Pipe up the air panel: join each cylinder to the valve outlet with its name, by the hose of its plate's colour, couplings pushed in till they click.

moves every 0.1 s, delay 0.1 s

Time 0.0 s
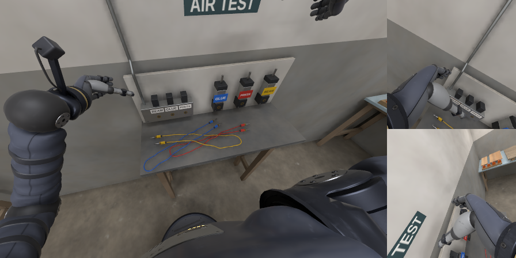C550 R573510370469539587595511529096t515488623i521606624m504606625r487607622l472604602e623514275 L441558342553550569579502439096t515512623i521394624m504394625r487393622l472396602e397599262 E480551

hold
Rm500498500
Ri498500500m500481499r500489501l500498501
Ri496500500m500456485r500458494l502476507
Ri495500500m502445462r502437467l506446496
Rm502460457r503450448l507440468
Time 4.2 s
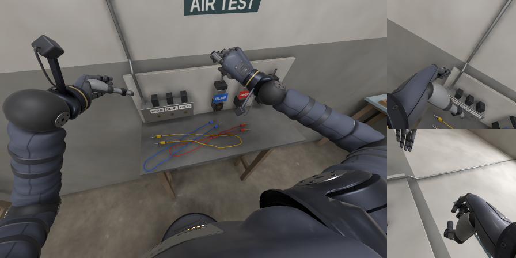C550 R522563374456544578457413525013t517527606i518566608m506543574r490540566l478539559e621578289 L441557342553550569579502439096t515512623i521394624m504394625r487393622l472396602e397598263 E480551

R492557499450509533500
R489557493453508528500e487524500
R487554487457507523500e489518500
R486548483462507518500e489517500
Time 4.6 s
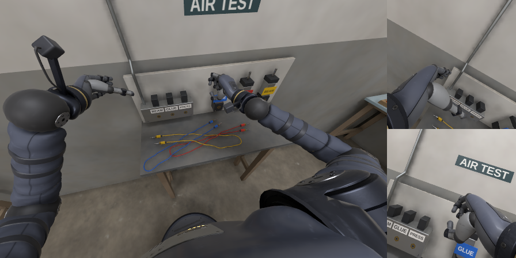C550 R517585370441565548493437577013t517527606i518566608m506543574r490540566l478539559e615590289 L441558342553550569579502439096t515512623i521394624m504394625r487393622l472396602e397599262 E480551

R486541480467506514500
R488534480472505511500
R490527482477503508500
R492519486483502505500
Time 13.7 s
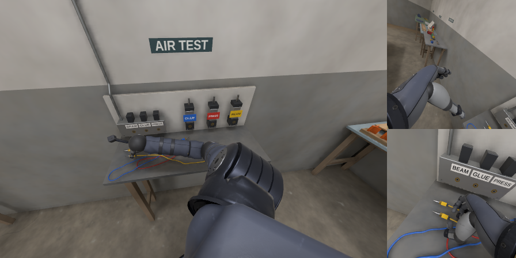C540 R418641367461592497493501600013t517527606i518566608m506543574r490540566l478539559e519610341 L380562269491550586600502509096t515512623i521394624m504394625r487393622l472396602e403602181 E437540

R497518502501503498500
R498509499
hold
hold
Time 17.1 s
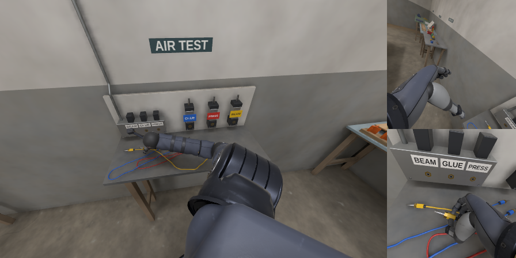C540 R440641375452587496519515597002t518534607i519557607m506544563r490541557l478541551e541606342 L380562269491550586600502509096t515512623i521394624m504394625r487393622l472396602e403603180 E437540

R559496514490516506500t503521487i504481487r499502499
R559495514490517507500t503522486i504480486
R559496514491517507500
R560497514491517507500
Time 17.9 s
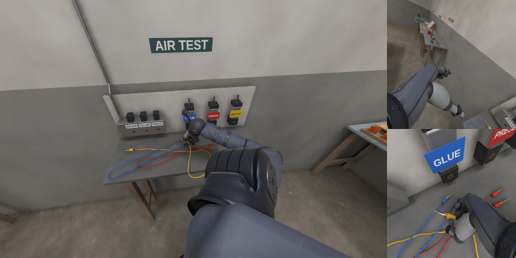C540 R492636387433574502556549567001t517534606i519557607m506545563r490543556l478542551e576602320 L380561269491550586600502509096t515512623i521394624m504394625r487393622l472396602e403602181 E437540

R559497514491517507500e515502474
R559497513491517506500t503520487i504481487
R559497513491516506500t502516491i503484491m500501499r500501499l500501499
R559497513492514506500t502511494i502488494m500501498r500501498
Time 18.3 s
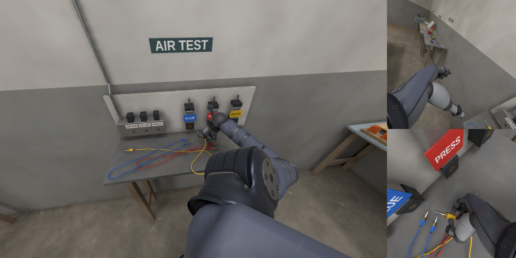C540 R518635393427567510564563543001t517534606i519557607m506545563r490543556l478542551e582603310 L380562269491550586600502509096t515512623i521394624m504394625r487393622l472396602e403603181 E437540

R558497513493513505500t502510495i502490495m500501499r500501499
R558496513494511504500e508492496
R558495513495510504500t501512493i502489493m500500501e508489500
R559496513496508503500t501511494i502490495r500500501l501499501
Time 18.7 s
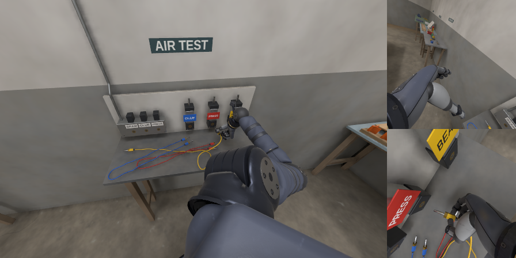C540 R545633399424562518565572524003t518533607i519557608m506546561r490544555l478543550e585600308 L380562269491550586600502509096t515512623i521394624m504394625r487393622l472396602e403603181 E437540

R556496513496506502500m500499501
R547497513496506502500i502490495
R535498513496507502500t501513493i501488493
R519500512497507502500
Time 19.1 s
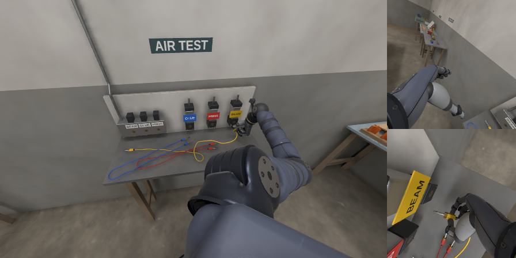C540 R567631405423560521563577512002t517534607i520557608m506545563r490543556l478542551e586595312 L380562269491550586600502509096t515512623i521394624m504394625r487393622l472396602e403603181 E437540

R505501510497507502500t502511494i500490494
R499501505
R499500501499502500500i501490495
hold
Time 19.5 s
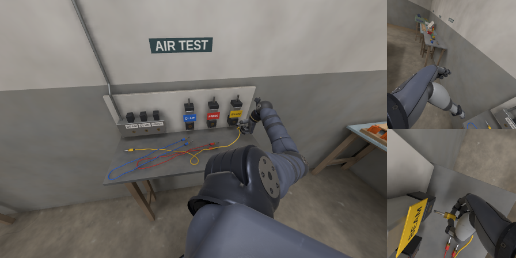C540 R570632409423559525562578504002t518534607i518557607m506545563r490543556l478542551e585595315 L380562269491550586600502509096t515512623i521394624m504394625r487393622l472396602e403603180 E437540

hold
hold
hold
R499501502501499500500
R499501504
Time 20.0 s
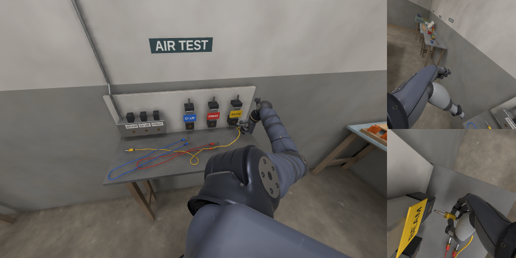C540 R570632409423559525562578505002t518534607i518557608m506545563r490543556l478542551e585595315 L380562269491550586600502509096t515512623i521394624m504394625r487393622l472396602e403603181 E437540

R499501505500499501500
R499501506
R499500506
R499500505
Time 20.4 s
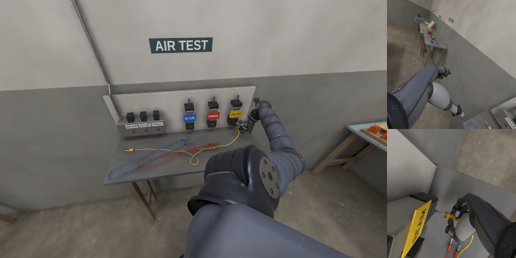C540 R570632411423558525561579505002t518534607i518557608m506545563r490543556l478542551e584594318 L380562269491550586600502509096t515512623i521394624m504394625r487393622l472396602e403603180 E437540

R499500505
R499499505501500500500
R499499505
R499500505
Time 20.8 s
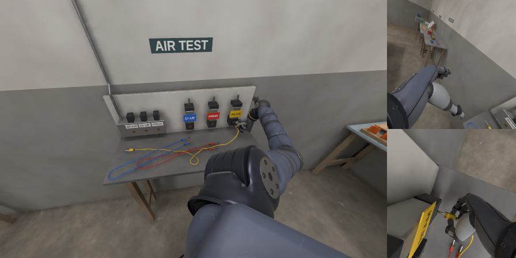C540 R569632414423558525561579506002t518534607i518557608m506545563r490543556l478542551e583593320 L380562269491550586600502509096t515512623i521394624m504394625r487393622l472396602e403603181 E437540

hold
Rt502512493i502489494
Rt503514492i503487493
R500500501t502517490i503485491
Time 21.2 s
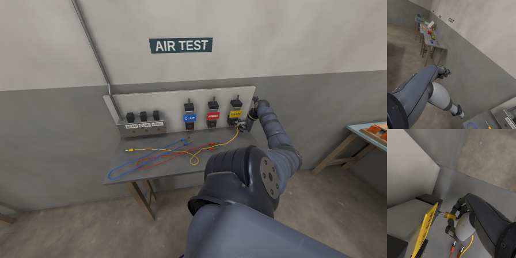C540 R569632414423558525561579506002t518534607i518557608m506545563r490543556l478542551e583593320 L380562269491550586600502509096t515512623i521394624m504394625r487393622l472396602e403603181 E437540

Rt502521487i504481487
R499499503t503524484i505478484
R498499505t504525483i505477483
R498498506
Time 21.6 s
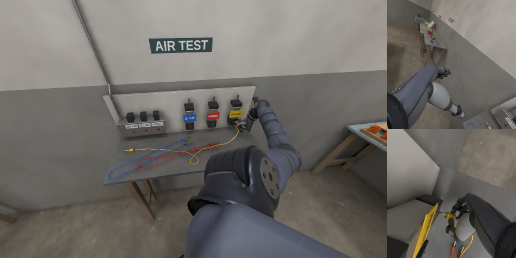C540 R569632415423558525561579505001t517535606i519557607m506545563r490543556l478542551e582593321 L380562269491550586600502509096t515512623i521394624m504394625r487393622l472396602e403603181 E437540

R497498507501499500500
R497499508
R497498508
R497497508
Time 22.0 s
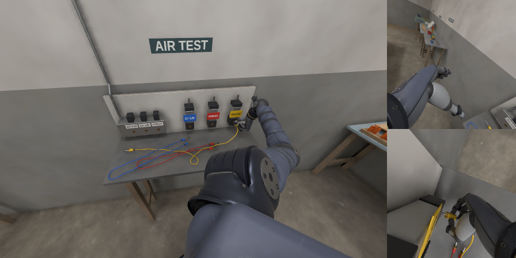C540 R569632417423558525561579506001t517535606i518557608m506545563r490543556l478542551e582592323 L380562269491549586600502509096t515512623i521394624m504394625r487393622l472396602e403603181 E437540

R496498510501500500500
R496498512
R496498513
R496498514502500500500
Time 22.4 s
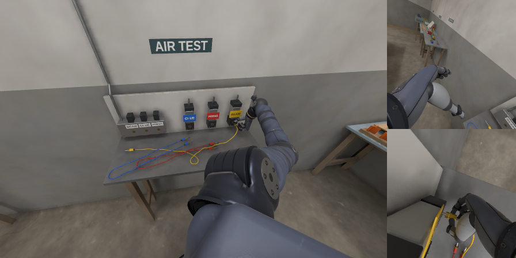C539 R568632419423558525561579505001t516535605i518557608m506545563r490543556l478542551e581592326 L380562269491549587600502509096t515512623i521394624m504394625r487393622l472396602e403603182 E437540

R496498512
R496498511501500499500
R496498512
R496498514
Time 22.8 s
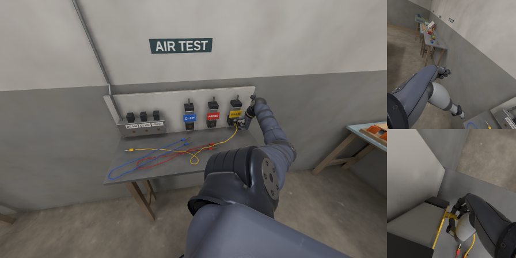C539 R568632421424559526562578505001t515536605i518558608m506545563r490543556l478542551e580591328 L380562269491549587600502509096t515512623i521394624m504394625r487393622l472396602e403603182 E437540

R495498515
hold
R496498513502499500500
hold
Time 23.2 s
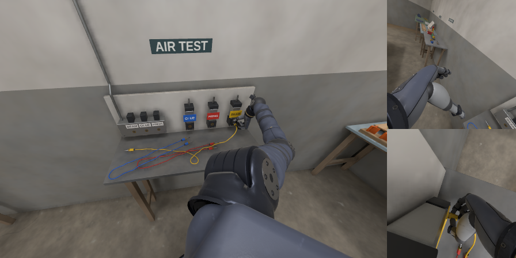C539 R568632422424559527562578504000t513536604i518558608m506545563r490543556l478542551e580591328 L380562269491549587600502509096t515512623i521394624m504394625r487393622l472396602e403603182 E437540

hold
R498499506t504512494i503486492
R500499499t501500500i500499500
R500499497t500498500i500501500
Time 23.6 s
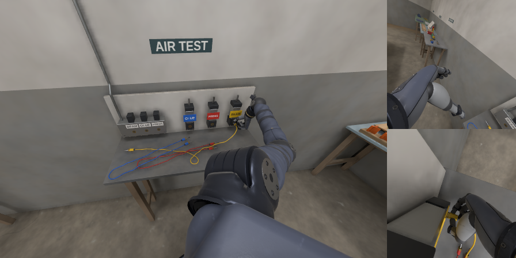C540 R568632420424558528562578506001t514536605i518559609m506545563r490543556l478542551e580592325 L380562269491550586600502509096t515512623i521394624m504394625r487393622l472396602e403603181 E437540

R501499497t499497501i500501500
Rt499496500i500502499
Rt500493500i499507499m500499503r500499502l500499501
Rt502494500i499507498m500499507r500498505l501497503
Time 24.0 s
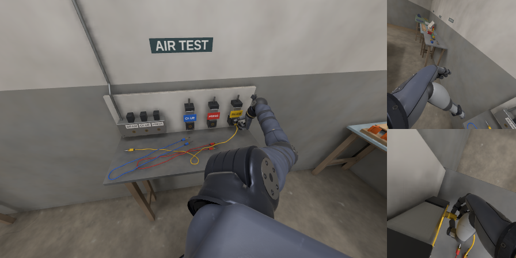C540 R569632419423558527562578506008t513530605i518563608m506545563r490543556l478541551e581592324 L380562269491550586600502509096t515512623i521394624m504394625r487393622l472396602e403603181 E437540

Rt503497501i499505499m500498507r500499504l500498505
Ri500501500m500500506r500497504l500499503
Rt502500501m500500505r500498504l500500502
R504497494l501500502
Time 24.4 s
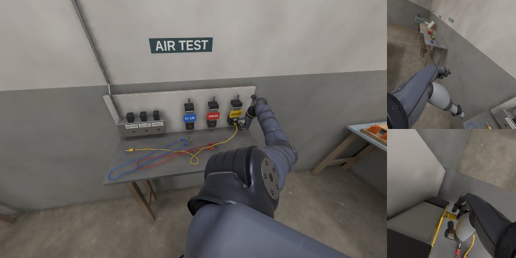C540 R569632419423558527562578506013t516527606i517567608m506543572r490540562l478539555e581592324 L380562269491550586600502509096t515512623i521394624m504394625r487393622l472396602e403603180 E437540

R512491485501498499500t501500500i500499500r500500502
R504483480504493497500m500500501r500500502l501500502
R481475480508487495500l500500502
R460472484509483494500r500501502
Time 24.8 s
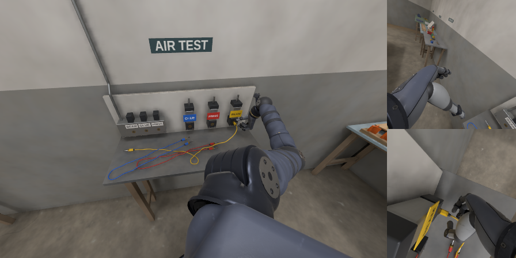C540 R567625412424560523564575518013t517527606i517567608m506543574r490540565l479539558e585593317 L380562269491550586600502509096t515512623i521394624m504394625r487393622l472396602e403603181 E437540

R448473489509482493500l500500502
R442478492509482493500e501498501
R440484492509483494500e499498504
R441490490509484494500e497499506
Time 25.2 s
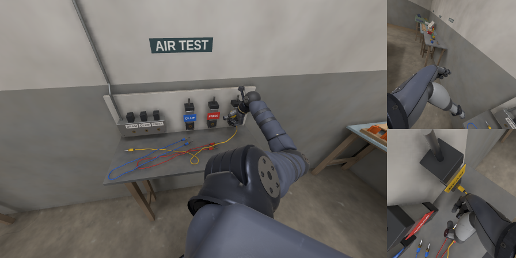C540 R543615407426566511564563545012t517527606i517567608m506543574r490540566l479539560e586593316 L380562269491550586600502509096t515512623i521394624m504394625r487393622l472396602e403603181 E437540

R440496489509484495500e495500508
R440502488508485495500e494499511
R440505487507486495500e492497515
R440509487507487495500e491496517
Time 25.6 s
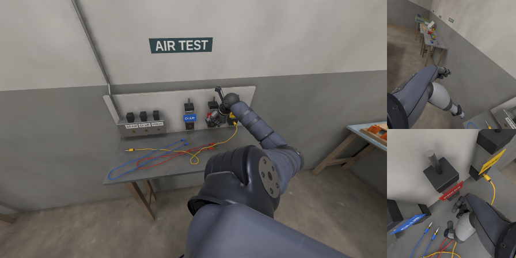C540 R516616402431572503556551566012t517527606i517567608m506543574r490540567l479539560e583592321 L380562269491550586600502509096t515512623i521394624m504394625r487393622l472396602e403603181 E437540

R441512487507487495500e489494520
R441513486507487496500e486491524
R442514486506488496500e483487528
R442515487506489495500e479483532
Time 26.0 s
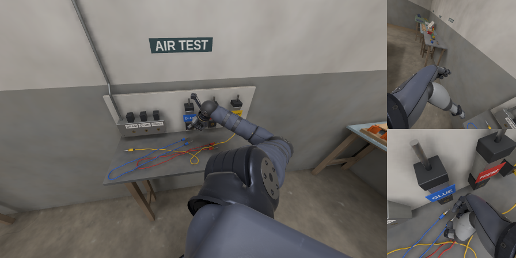C540 R490622395436577498545539580012t517527606i517567608m506543574r490540567l479539560e577588332 L380562269491550586600502509096t515512623i521394624m504394625r487393622l472396602e403602181 E437540

R441515487507488495500e474477536
R450513489506490496500e473474534
R465509492504493498500e479477525
R475505494503495499500e482475520
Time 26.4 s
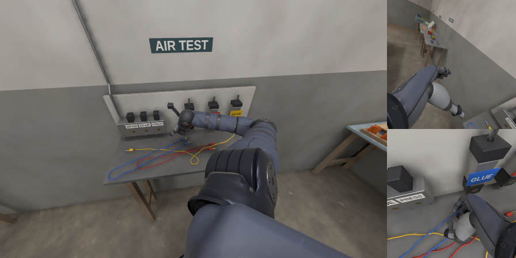C540 R469628390442581496534529589012t517527606i517567608m506543574r490540567l479539560e566578346 L381562269491550586600502509096t515512623i521394624m504394625r487393622l472396602e403603180 E437540

R479504495502495499500e480470520
R480505496502495498500e481483515
R478506497503495498500e482514506
R471506495503494497500e478545497
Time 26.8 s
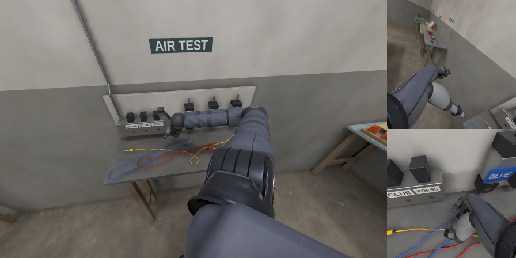C540 R459630389444583495528525593012t517527606i517567608m506543574r490540567l479539560e558573352 L380562269491550586600502509096t515512623i521394624m504394625r487393622l472396602e403602181 E437540

R464507492504493497500e470556493
R459507491505491497500
R452508490506489496500
R443507489507487495500
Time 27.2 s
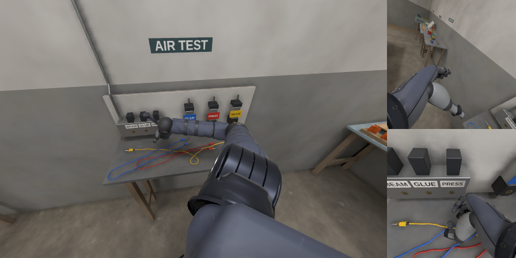C540 R441634385450586493516517597012t517527606i517567608m506543574r490540567l479539560e541594350 L380562269491550586600502509096t515512623i521394624m504394625r487393622l472396602e403603181 E437540

R438508489508486495500
R440508490508486495500
R451513492508487495500
R466518494507489496500
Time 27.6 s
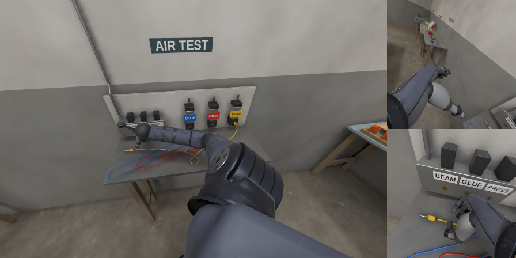C540 R417638381459591494496505600012t517527606i517567608m506543574r490540567l479539560e518602347 L381562269491550586600502509096t515512623i521394624m504394625r487393622l472396602e403603181 E437540

R482520497505492498500
R494518500503495499500
R499511501
hold
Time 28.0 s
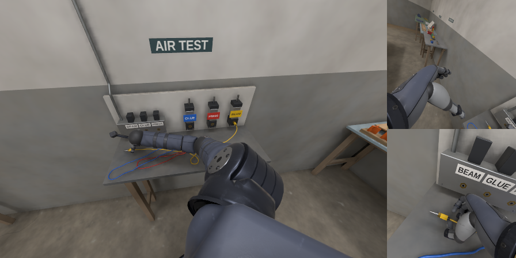C540 R411645380462593495487500599012t517527606i517567608m506543574r490540567l479539560e513605345 L380562269491550586600502509096t515512623i521394624m504394625r487393622l472396602e403603181 E437540

R501500500
hold
hold
hold
hold
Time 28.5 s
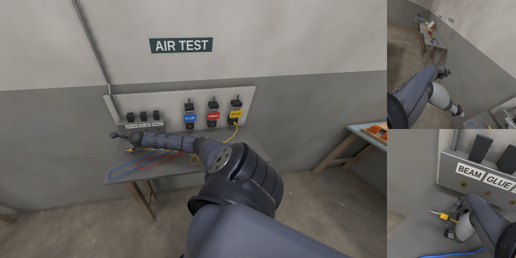C540 R411646380462592495488500599012t517527606i517567608m506543574r490540567l479539560e513605345 L380562269491550586600502509096t515512623i521394624m504394625r487393622l472396602e403603181 E437540

R501499501
hold
hold
hold
R497503498500500499500
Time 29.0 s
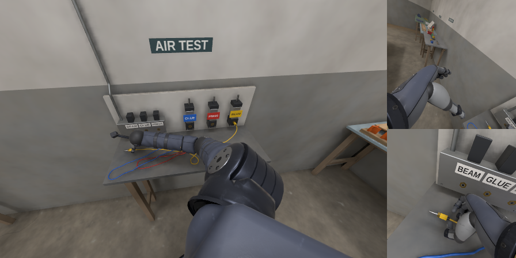C540 R412645380462592495488500599012t517527606i517567608m506543574r490540567l479539560e514604345 L380562269491550586600502509096t515512623i521394624m504394625r487393622l472396602e403603181 E437540

R493507498
R490510498
R490511498
R493511498e492501498
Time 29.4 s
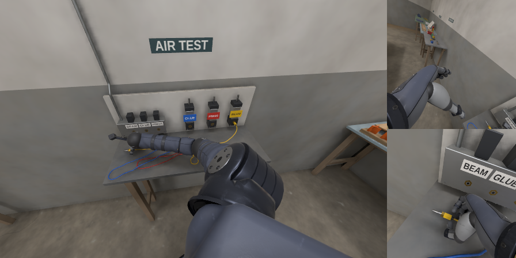C540 R408649379463593495488500599012t517527606i517567608m506543574r490540567l479539560e510606343 L380562269491550586600502509096t515512623i521394624m504394625r487393622l472396602e403603181 E437540

R496510498
R498508500
R498506500
hold
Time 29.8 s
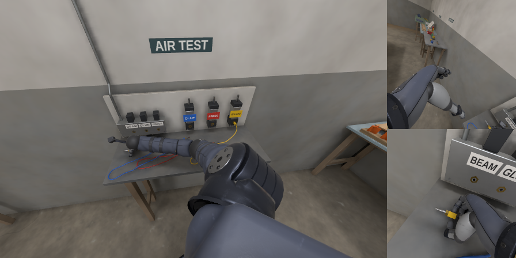C540 R406652379463593495488500599012t517528606i517566607m506543574r490540567l479539560e508606343 L380562269491550586600502509096t515512623i521394624m504394625r487393622l472396602e403603181 E437540

hold
hold
R500504500t500504501i500495501
hold
hold
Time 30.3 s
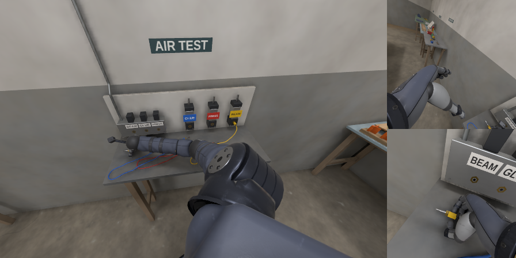C540 R406652379462593495487500599008t518530606i518563608m506543574r490540567l479539560e508606343 L380562269491550586600502509096t515512623i521394624m504394625r487393622l472396602e403603181 E437540

Rt500503500i501495500
Ri501495500
Rt500502500i501495500
Rt500502499i500496498r500500499l500500499
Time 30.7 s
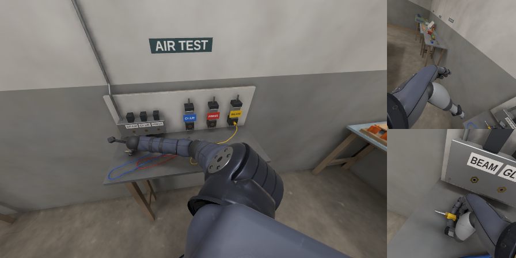C540 R406652379462593496488500599004t518532606i519559608m506543574r490540567l479539560e508606343 L380562269491550586600502509096t515512623i521394624m504394625r487393622l472396602e403603181 E437540

Rt501511494i502489493m500500497r500500497l500500497
Rt502519489i504483488l501500497
Rt502520489i504482488m500500497r500500497
R501498500t502521489i504482490m500500497r500500497l501501497
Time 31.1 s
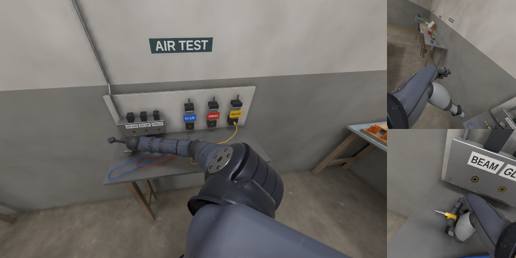C540 R406653379463593495487500599001t518534605i519557606m506543571r490540563l479539557e508607343 L380562269491550586600502509096t515512623i521394624m504394625r487393622l472396602e403603181 E437540

R501489500500501500500m500500497r500500497
R501480501498504501500t502519489i504483490m500500497r500500497l500500498
R502477501495509503500t502515491i503486492m500500497r500500497l500500498
R502480501492515506500t501511494i502490495m500500497l500500498
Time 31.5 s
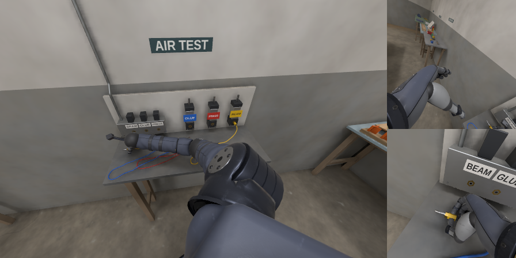C540 R407646379460592495495503600001t518534606i519557607m506543567r490540560l479540554e508605343 L380562269491550586600502509096t515512623i521394624m504394625r487393622l472396602e403603181 E437540

R502488500490519507500t501509495i502491496m500500497r500501497l500501498
R502493501488521508500m500500497l500501498
R502495502488522508500m500501498
R503495502488523508500r499501499l500501499e493503495
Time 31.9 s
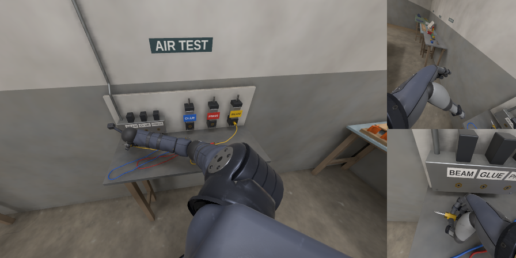C540 R408641380448585494524521595002t518534606i520557607m506544563r490541557l478541551e505608341 L380562269491550586600502509096t515512623i521394624m504394625r487393622l472396602e403603181 E437540

R503495501488523508500
R503494501489522508500
R503494501489522508500m500501499r500502499
R503494501488522508500
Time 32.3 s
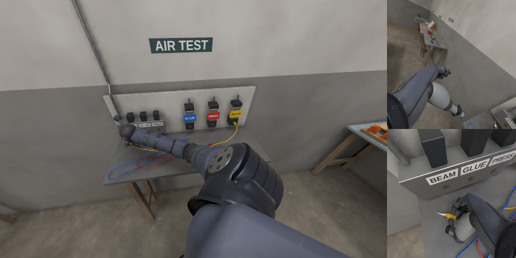C540 R408639381436577500550542576002t517534606i520557607m506545563r490542556l478542551e502610338 L380562269491550586600502509096t515512623i521394624m504394625r487393622l472396602e403603181 E437540

R502494501488522508500
R502493501488522508500
R502492500488522508500
R502492499488522508500e492502495
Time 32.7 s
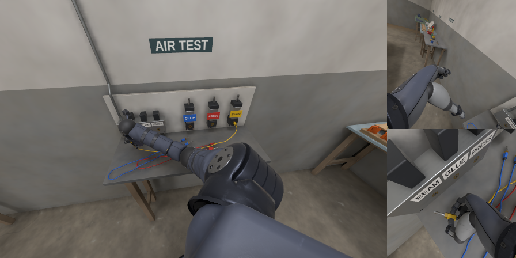C540 R409635381428569509565561546002t517534606i520557607m506545562r490543556l478542551e497611334 L380562269491550586600502509096t515512623i521394624m504394625r487393622l472396602e403603181 E437540

R502492499489522508500
R502493501490520507500
R501495503491517506500
R500498505493513505500t502510495i501489495
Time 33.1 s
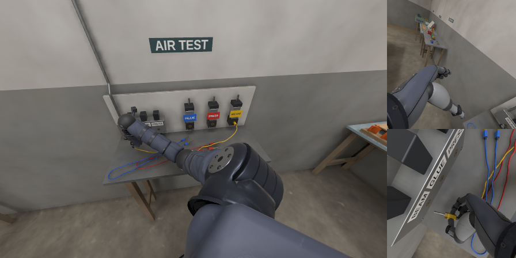C540 R410632382426563521566573515002t517534606i520557607m506545562r490543556l478542551e493612332 L380561269491550586600502509096t515512623i521394624m504394625r487393622l472396602e403602181 E437540

R499500507495510504500
R499500506497506502500
hold
hold
